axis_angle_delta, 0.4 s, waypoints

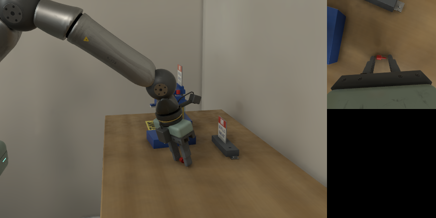R 671 -128 16, 27 13 -95, 44 -90 0, 38. Camera 473 -960 371, 17 95 -24, 98 -18 -1

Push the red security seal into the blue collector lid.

position: -0.3 -0.1 0.8; gripper: 4.3
